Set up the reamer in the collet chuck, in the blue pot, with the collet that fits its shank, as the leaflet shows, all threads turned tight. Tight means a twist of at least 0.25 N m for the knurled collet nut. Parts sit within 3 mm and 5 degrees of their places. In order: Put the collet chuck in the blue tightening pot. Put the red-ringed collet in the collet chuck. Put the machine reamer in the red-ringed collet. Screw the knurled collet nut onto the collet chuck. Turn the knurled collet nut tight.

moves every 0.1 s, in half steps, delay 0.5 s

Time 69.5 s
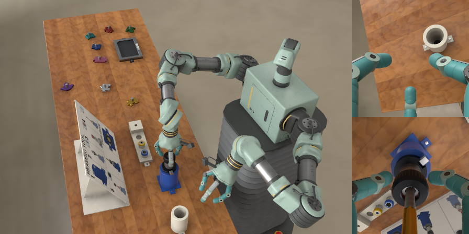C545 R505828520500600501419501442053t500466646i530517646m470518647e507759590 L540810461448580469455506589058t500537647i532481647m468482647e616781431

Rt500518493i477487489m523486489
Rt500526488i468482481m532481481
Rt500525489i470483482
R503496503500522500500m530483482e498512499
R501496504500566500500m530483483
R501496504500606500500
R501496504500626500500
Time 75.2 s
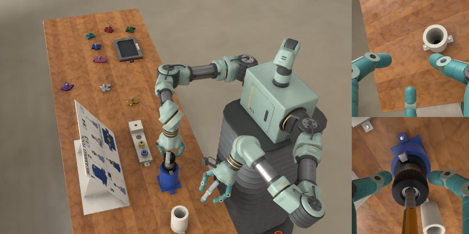C545 R505828520499600500585501448056t500464646i531518646m469518647e503778590 L540810461448580469455506589058t500537647i532481647m468482647e616781431

R501498504500368500500
R501498504500368500500
R501496502500368500500e503490497
R501496502499368498500
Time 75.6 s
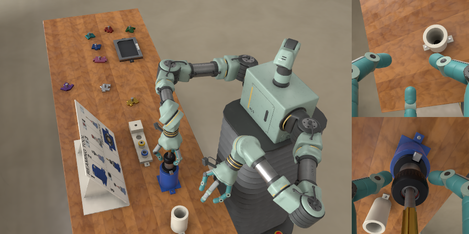C545 R505828520499600500596501529056t500464646i531518646m469518647e503772590 L540810461448580469455506589058t500537647i532481647m468482647e616781431

R501498504499368498500
R501498504500368500500
R501498504498368501500
R502496501498368501500
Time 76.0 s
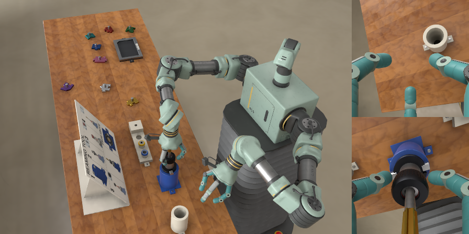C545 R505828520500600500550500586056t500464646i531518646m469518647e504768591 L540810461448580469455506589058t500537647i532481647m468482647e616781431

R503498503500368500500
R502496501500366500500
R501496504500366500500
R501496502499368498500
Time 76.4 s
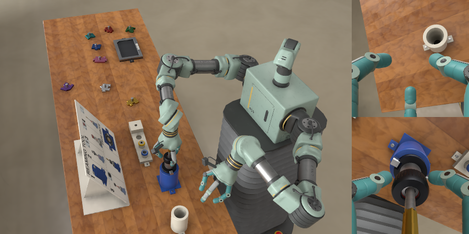C545 R505828520500600500459500591056t500464646i531518646m469518647e505765591 L540810461448580469455506589058t500537647i532481647m468482647e616781431

R501498504500368500500
R501498502500374500500
R501498504500410500500
R501498504500456500500
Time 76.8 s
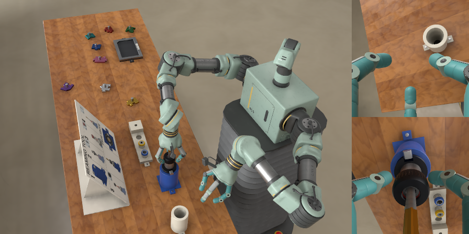C545 R506828520500600500404500529056t500464646i531518646m469518647e506762590 L540810461448580469455506589058t500537647i532481647m468482647e616781431

hold
hold
hold
Rt500504501i496498501m505498500
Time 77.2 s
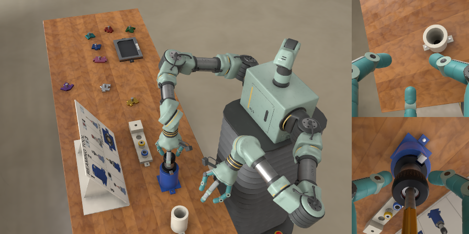C545 R505828520500600500414500449056t500464646i531518646m469518647e507759590 L540810461448580469455506589058t500537647i532481647m468482647e616781431

hold
Rt500504500i496498500m505497500
Rt500505500i495497500m504497500
Rt500506500i497498500m500499500
Rt500501499i498499499m502499499
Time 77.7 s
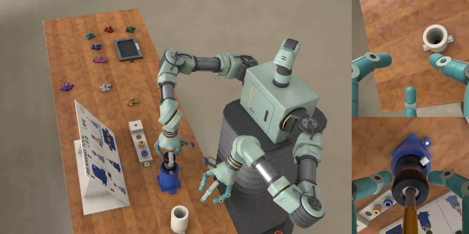C545 R505828520500600500420500440056t500464646i531518646m469518647e507759590 L540810461448580469455506589058t500537647i532481647m468482647e616781431

Rt500509497i487493495m513492495
Rt500518492i475486487m525485487
Rt500526488i467481480m533481480
Ri468481481m532482481
R503496503500520500500
R503496503500564500500i469481482m531482482
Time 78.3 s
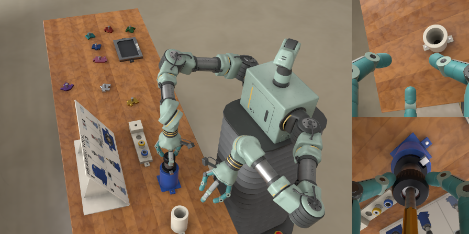C545 R505828520500600500420500440047t500469647i527516647m473516647e507759590 L540810461448580469455506589058t500537647i532481647m468482647e616781431

R502496501500606500500e496518499
R502496501500628500500
R502496501500632500500
R503496503500632500500
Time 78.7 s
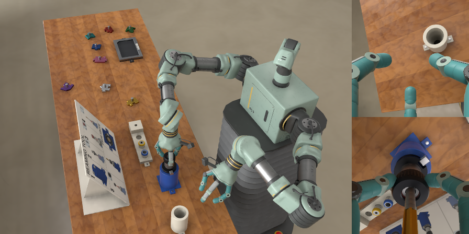C545 R505828520500600501419501441043t500471646i526515646m475515646e507759590 L540810461448580469455506589058t500537647i532481647m468482647e616781431

R503496503498632501500
R502496501500632500500
R501496502500632500500
R501496502500634500500
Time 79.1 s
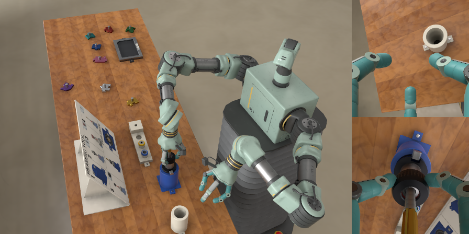C545 R505828520501600500400501502043t500471646i526515646m475515646e506761590 L540810461448580469455506589058t500537647i532481647m468482647e616781431

R501496504501634502500e495522497
R501496504500634500500
R501496504500632500500
R501496504500632500500
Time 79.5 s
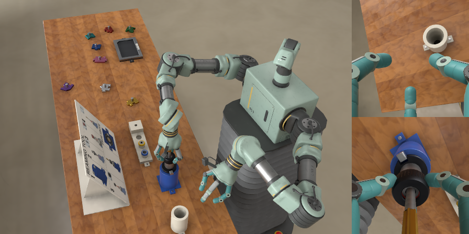C545 R505828520501600500435501576043t500471646i526515646m475515646e505763591 L540810461448580469455506589058t500537647i532481647m468482647e617781431

R501496504500632500500
R501496504500632500500
R501496504500632500500
R503496503500632500500e497530490
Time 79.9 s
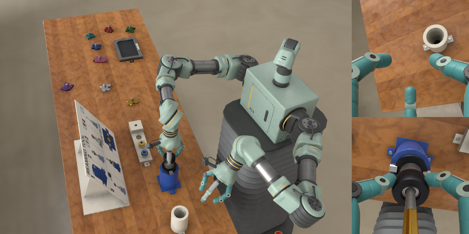C545 R505828520500600500515500599043t500471646i526515646m475515646e504767591 L540810461448580469455506589058t500537647i532481647m468482647e617781431

R503496503500634500500
R503496503500634500500
R503496503500632500500
R503496503500632500500
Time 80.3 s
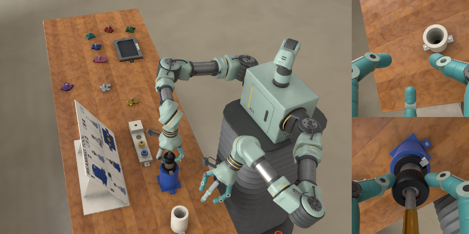C545 R505828520500600500584500554043t500471646i526515646m475515646e504770591 L540810461448580469455506589058t500537647i532481647m468482647e616781431

R503496503500632500500
R503496503500632500500
R503496503500632500500
R503496503500632500500
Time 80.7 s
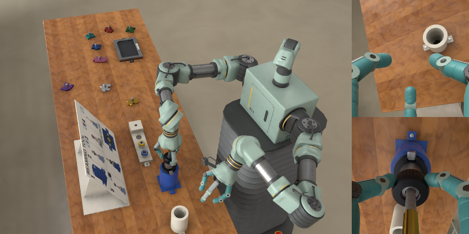C545 R505829520500600500596500472043t500471646i526515646m475515646e503775590 L540810461448580469455506589058t500537647i532481647m468482647e616781431

R503496503500612500500e502532491
R503496503500566500500
R503496503500526500500
hold
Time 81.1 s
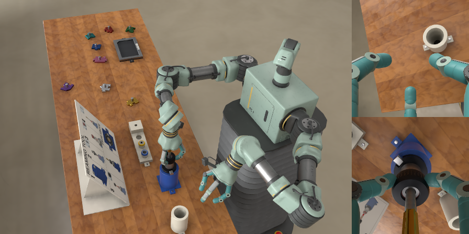C545 R505829520500600500543500410043t500471646i526515646m475515646e503779590 L540810461448580469455506589058t500537647i532481647m468482647e616781431

hold
Rt500520492i474485487m525485487
Rt500508497i489494496m510494496
Rt500499500i501500500m499500500
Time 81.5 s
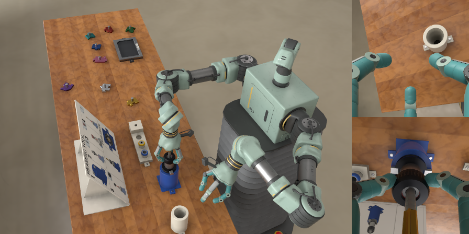C545 R505829520500600501483500401043t500471646i526515646m475515646e503785589 L540810461448580469455506589058t500537647i532481647m468482647e617781431

Rt500498500i502501500m499501500
Rt500497500i503501500m498501500
Rt500496500i503502500m498502500
Rm498501500
Rt500499500
R501498502500494500500t500499500m498501500
R501498502500458500500i501500500
R501498504500412500500m498501500
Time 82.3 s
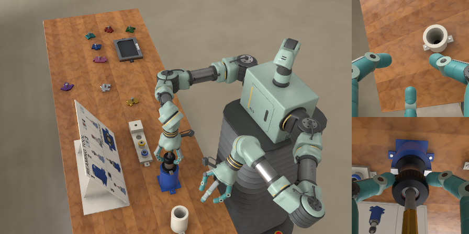C545 R505828520500600501483501401049t500468646i528517646m472517646e503785588 L540810461448580469455506589058t500537647i532481647m468482647e617781431

R501496504500382500500t500499500i501500500
R501496504500370500500
R501496504499370498500
R501498504499368498500
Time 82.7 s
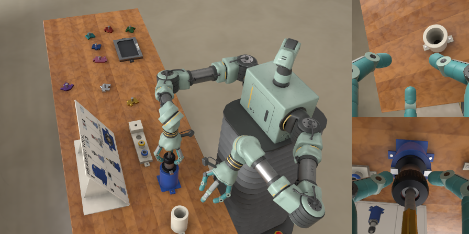C545 R505828520500600501486501401054t500465646i530518647m470518646e503785588 L540810461448580469455506589058t500537647i532481647m468482647e616781431

R501498504500370500500
R501498502498368501500
R501498504498368501500e502484499
R501496504500368500500
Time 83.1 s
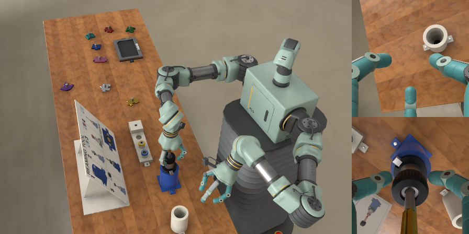C545 R505828520499600501556501417056t500464646i531518647m469518646e503780589 L540810461448580469455506589058t500537647i532481647m468482647e616781431

R503496503500370500500
R501496502500370500500
R501498504500368500500
R501498504500368500500
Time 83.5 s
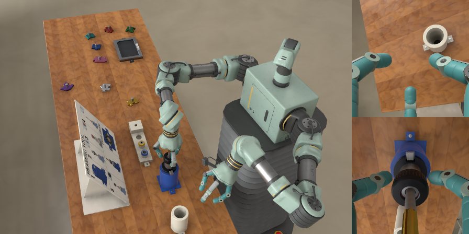C545 R505828520500600500599500487056t500464646i531518647m469519646e503774590 L540810461448580469455506589058t500537647i532481647m468482647e616781431

R501498504500368500500
R501496502499370498500
R501496502499370498500
R503498503498368501500
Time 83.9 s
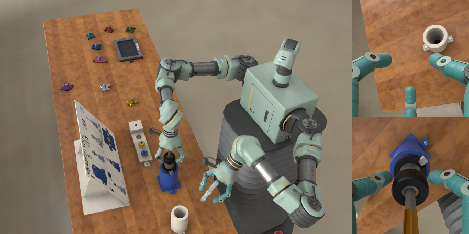C545 R505828520500600500576500565056t500464646i531518647m469519646e504770591 L540810461448580469455506589058t500537647i532481647m468482647e616781431

R503498503498368501500
R501498504500368500500e503494495
R501496502500370500500
R501498504500368500500
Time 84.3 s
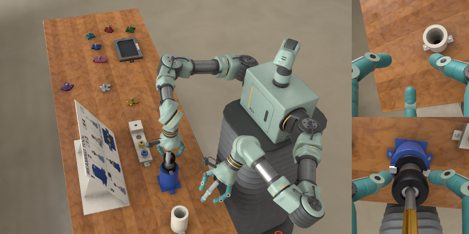C545 R505828520500600500501500600056t500464646i531518647m469519646e504766591 L540810461448580469455506589058t500537647i532481647m468482647e616781431

R501498504500368500500
R503498503500368500500
R501496502500370500500
R502496501499374498500
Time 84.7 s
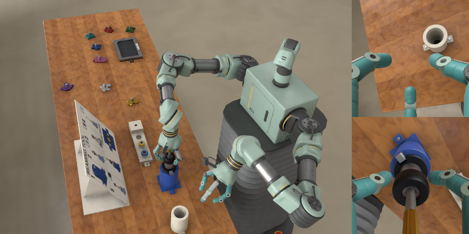C545 R505828520500600500426500567056t500464646i531518647m469519646e505763591 L540810461448580469455506589058t500537647i532481647m468482647e616781431

R501496502500410500500
hold
R501498504500488500500
hold
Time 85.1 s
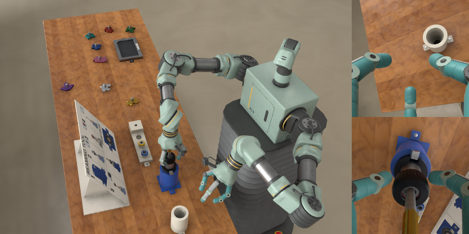C545 R505829520500600500401500489056t500464646i531518647m469519646e506761590 L540810461448580469455506589058t500537647i532481647m468482647e616781431

hold
Rt500502500i497498500m502498500
Rt500504500i496498500m504497500
Ri496498500
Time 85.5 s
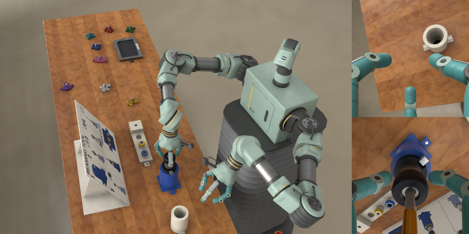C545 R505828520500600501418500443056t500464646i531518647m469519646e507759590 L540810461448580469455506589058t500537647i532481647m468482647e616781431

Rt500504500i496498500m504498500
Rt500504500i496498500m504498500
Ri500499500m500500501
Rt500503499i494497498m506497498
Rt500513495i482489492m518490492
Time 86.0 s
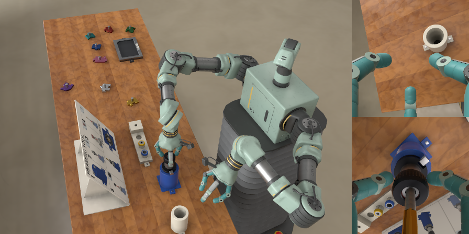C545 R505828520500600501418501443051t500466646i529517647m471517646e507759590 L540810461448580469455506589058t500537647i532481647m468482647e616781431

Rt500522491i471483484m529483484
Rt500524489i468482481m531482482
R503496503500506500500i469482482
R503496503500544500500
R503496503498592501500
R501496504498624501500
R503496503500636500500e494520500
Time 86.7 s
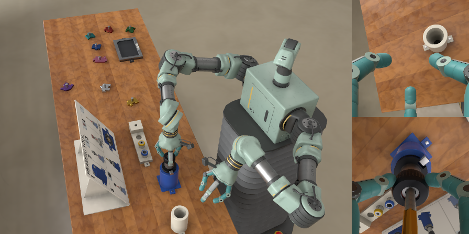C545 R505829520500600501418501443044t500470646i526515646m474515646e507759590 L540810461448580469455506589058t500537647i532481647m468482647e616781431

R503496503500638500500
R502496501500638500500
R501496504500638500500
R501496504500638500500
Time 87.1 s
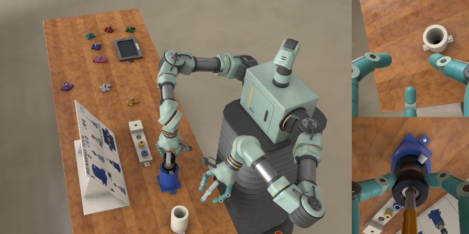C545 R505829520501600500406501465043t500471645i526515646m475515646e506760590 L540810461448580469455506589058t500537647i532481647m468482647e616781431

R501496504500638500500
R503496503500638500500
R503496503500638500500e496524499
R503496503500638500500
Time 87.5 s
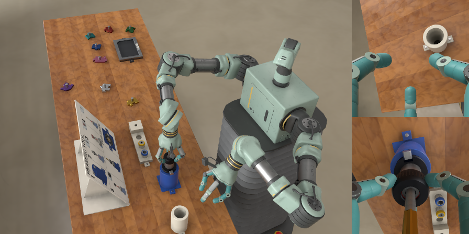C545 R505829520501600500413501550043t500471645i526515646m475515646e505763591 L540810461448580469455506589058t500537647i532481647m468482647e616781431

R503496503500638500500
R503496503500634500500
R503496503500608500500
R503496503500578500500
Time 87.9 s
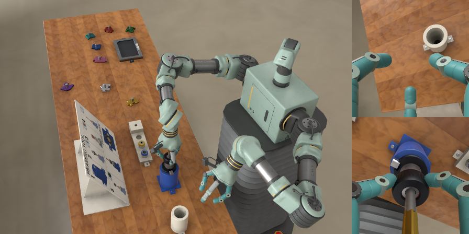C545 R505829520500600499483501599043t500471645i526515646m475515646e504765591 L540810461448580469455506589058t500537647i532481647m468482647e617781431

R503496503500556500500
R503496503500548500500
R501496504500546500500
R501496504500546500500
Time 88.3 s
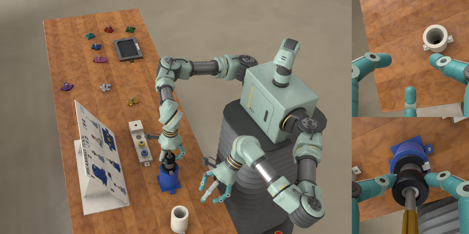C545 R505829520500600499565501576043t500471645i526515646m475515646e504769591 L540810461448580469455506589058t500537647i532481647m468482647e616781431

R501496504500546500500
R501496504500546500500
R503496503500546500500
R503496503500546500500e500516492
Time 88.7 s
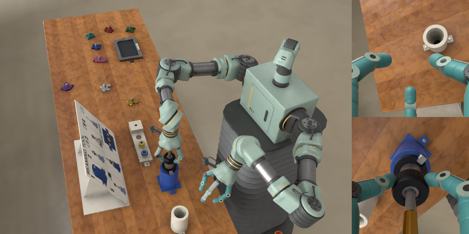C545 R505829520500600499591501541043t500471645i526514646m475515646e503771591 L540810461448580469455506589058t500537647i532481647m468482647e616781431

R503496503500546500500
R501496504500548500500
R501496504500548500500i468484482m528481483
R503496503500548500500
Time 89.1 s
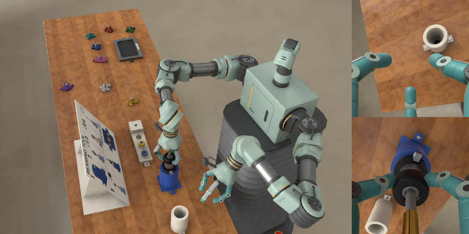C545 R505829520499600500599501512043t500471645i526515646m475515646e503772591 L540810461448580469455506589058t500537647i532481647m468482647e616781431

R503496503500546500500
R503496503500546500500
R502496506500538500500i467486483m526480484
R503496505500528500500i466488483m525478484
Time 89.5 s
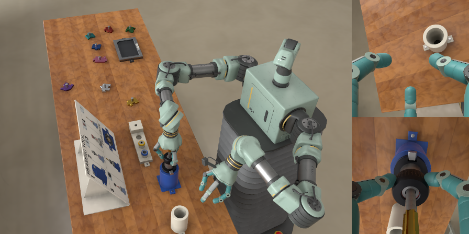C545 R505829520499600500598501483043t500471645i527514646m476516646e503774590 L540810461448580469455506589058t500537647i532481647m468482647e616781431

R503496503500520500500i465490482m524476484
R503496503500518500500m523474483
R501496504500518500500i464492482
R501496504500518500500
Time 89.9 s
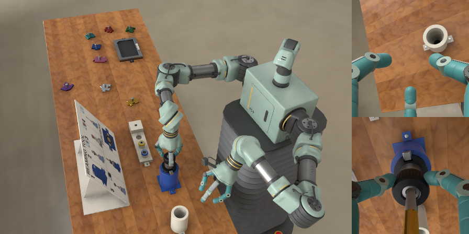C545 R505829519499600500589501455043t500470645i528512646m477517646e503776590 L540810461448580469455506589058t500537647i532481647m468482647e616781431

R501496504500518500500i464493482m522472483
R503496503500520500500i463494482
R501498504500498500500i463495482m521471483
hold
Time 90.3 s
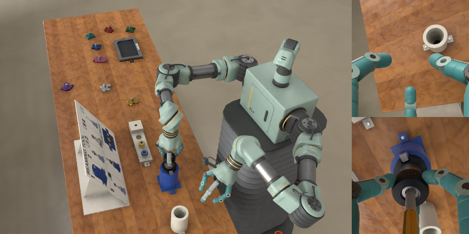C545 R505829520499600501582501443043t500471645i528510646m478519646e503777590 L540810461448580469455506589058t500537647i532481647m468482647e616781431

Rt501524490i463496482m521470483
hold
hold
Rt501517493i473496489m521481488
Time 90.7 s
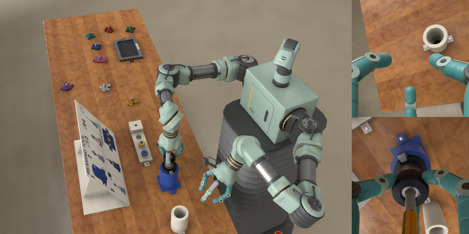C545 R505829520499600501576501435043t500471645i528510646m478519646e503777590 L540810461448580469455506589058t500537647i532481647m468482647e616781431

Rt500505499i492499498m505493498
Rt500499500i501500500m499500500
Rt500498500i501501500m498500500
Rt500497500i502502500m497500500
Rt500496500i503503500m495501500
Rt500491500i507508500m490503500
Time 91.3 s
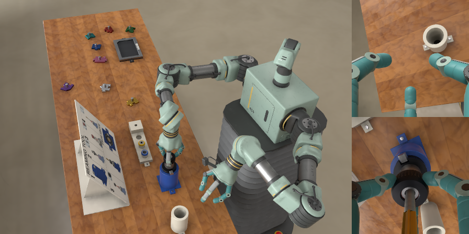C545 R505829520499600501579501439043t500470645i526511646m476518646e503777590 L540810461448580469455506589058t500537647i532481647m468482647e616781431

Rm492502500
Rt500495500i504506500
Rm498499500
Rt500499501
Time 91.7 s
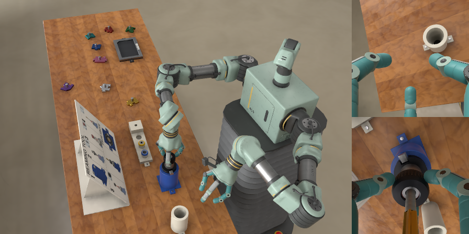C545 R505829520499600501578501438049t500468646i530512646m474519646e503777590 L540810461448580469455506589058t500537647i532481647m468482647e616781431

hold
R501490502
R501470504
R503442503
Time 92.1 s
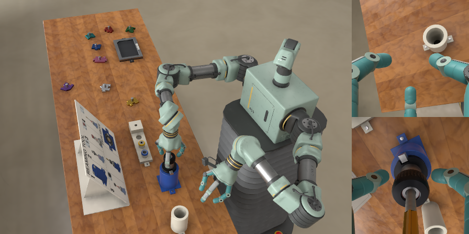C545 R505829520499600501578501438065t500460646i536520646m465521646e503777590 L540810461448580469455506589058t500537647i532481647m468482647e616781431

R503412503
R501390504
R499380511499500502500
R495386526498500507500
R482420563494500518500
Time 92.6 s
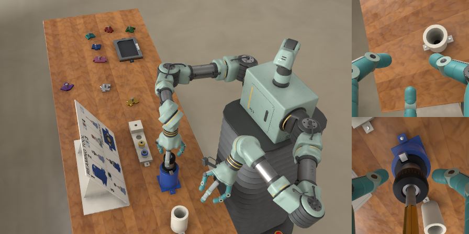C545 R505826520500600501578501438066t500459647i536520646m465520646e503776590 L540810461448580469455506589058t500537647i532481647m468482647e616781431

R469458599491500527500
R460486622488500532500
R459496627487498535500
R461498624487498535500
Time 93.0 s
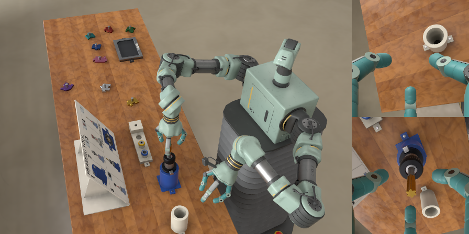C545 R505806521498600500578501438066t500459647i536521646m465520646e506763590 L540810461448580469455506589058t500537647i532481647m468482647e616781431

R462500620488500534500
R462498620488500534500
R462500620488500534500
R464500613490500532500
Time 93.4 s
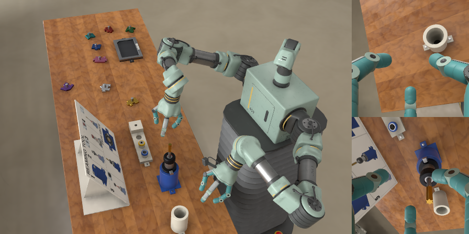C545 R498799538481598494577511437066t500459647i536521646m465520646e504756607 L540810462448580469455506589058t500537647i532481647m468482647e616781431

R467500602491502529500
R476500579494500522500
R483498554494500516500
R493498527
